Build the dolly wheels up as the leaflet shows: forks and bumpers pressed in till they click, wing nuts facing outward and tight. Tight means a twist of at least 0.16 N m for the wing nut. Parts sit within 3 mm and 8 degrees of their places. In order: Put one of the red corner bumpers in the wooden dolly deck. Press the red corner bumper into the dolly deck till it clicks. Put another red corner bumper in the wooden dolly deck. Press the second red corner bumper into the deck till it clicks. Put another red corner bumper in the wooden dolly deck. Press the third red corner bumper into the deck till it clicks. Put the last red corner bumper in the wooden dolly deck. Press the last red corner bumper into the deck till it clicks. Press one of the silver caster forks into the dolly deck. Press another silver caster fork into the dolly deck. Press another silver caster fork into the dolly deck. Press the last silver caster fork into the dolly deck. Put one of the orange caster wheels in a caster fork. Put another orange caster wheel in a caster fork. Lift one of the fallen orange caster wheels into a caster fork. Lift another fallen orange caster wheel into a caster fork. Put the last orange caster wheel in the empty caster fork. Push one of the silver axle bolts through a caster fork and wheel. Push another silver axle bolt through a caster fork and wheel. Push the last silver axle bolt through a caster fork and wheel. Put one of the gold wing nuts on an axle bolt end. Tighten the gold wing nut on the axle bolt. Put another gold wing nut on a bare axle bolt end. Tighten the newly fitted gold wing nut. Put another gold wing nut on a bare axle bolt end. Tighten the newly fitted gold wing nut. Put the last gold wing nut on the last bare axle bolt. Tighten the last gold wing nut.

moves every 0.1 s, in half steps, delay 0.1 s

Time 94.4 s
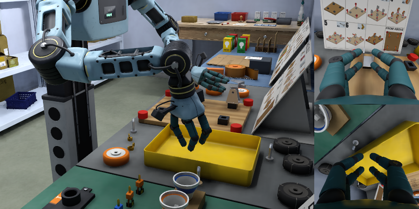C520 R520595444520597513446500584013t518486631i519515631m481514631r481486631e435545455 L563595568588530463465487407021t518519631i519481631m481482631r481518631e509550660

L536506635431434552500
L536506635432430548500
L536506635433426544500
L536506635433422541500
L536506635434418537500
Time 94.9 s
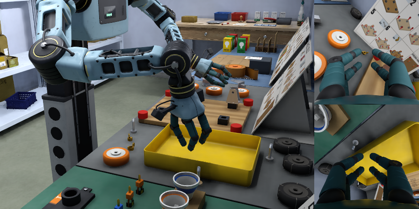C520 R520595444520597512446500584013t518486631i519515631m481514631r481486631e435545455 L570597594586548482516442420022t518520631i519481631m481481631r481519631e506539672

L538506637435414531500
L538506637437412527500
L538506637440410521500
L537506633445410518500
L531504614454420513500
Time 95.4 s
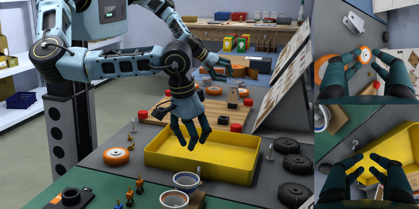C520 R520595444520597512446500584013t518486631i519515631m481514631r481486631e435545455 L577599621577563504562426473022t518520631i519481631m481481631r481519631e504527679

L523502588466436509500
L514500555479460505500
hold
L500498510
hold
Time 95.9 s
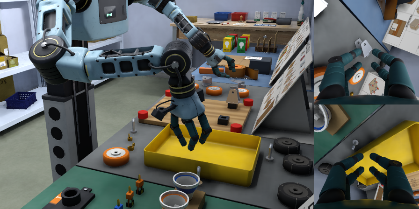C520 R521595444520597512446500584013t518486631i519515631m481514631r481486631e435545455 L582600638568571518569429517022t518520631i519481631m481481631r481519631e504522681

hold
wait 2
L505528505500498500500
L515552508
L525566510
L529560510
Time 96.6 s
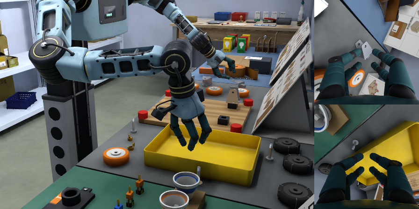C520 R520595444520597512446500584013t518486631i519515631m481514631r481486631e435545455 L583603638568571519568429518022t518520631i519481631m481481631r481519631e504525680

L531542509
L531524511
L525510508
L517504507
L510502503
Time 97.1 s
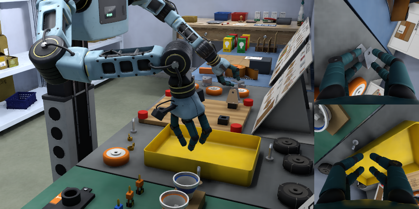C520 R521595444520597512446500584013t518486631i519515631m481514631r481486631e435545455 L589611640568571519568429518022t518520631i519481631m481481631r481519631e505532676

hold
hold
hold
Lt500495500i500505500m500504500r500496500
hold
hold
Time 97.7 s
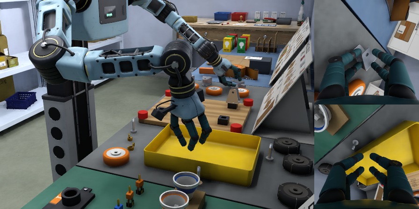C520 R520595444520597512446500584013t518486631i519515631m481514631r481486631e435545455 L591611641568571519568429518021t518519631i519481631m481481631r481518631e506533676

Lt500495500i500505500m500504500r500496500
Lt500495500i500505500m500504500r500496500
Lt500495500m500504500r500496500
Lt501500500i500499500m500504500r500496500
Lm500504500r500501500
